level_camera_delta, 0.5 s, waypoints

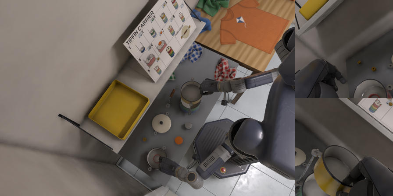R 165 1246 471, -23 97 2, -90 -22 38, 0, tips 16 37 124, 17 50 125, 7 45 63, -10 43 56, -22 42 51. L -67 1280 83, -27 95 14, 84 30 -45, 24, tips 15 -20 125, 15 -74 126, 6 -43 74, -10 -40 66, -21 -39 60. Base. Camera 1484, -12 93 34, 99 13 0

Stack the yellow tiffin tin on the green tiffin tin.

R500538500500500500500t503519492i502487495m500499500r500500500l500500500 L500500500500500500499t500500500i500501500m500500500r500499499l500500500 B500500500
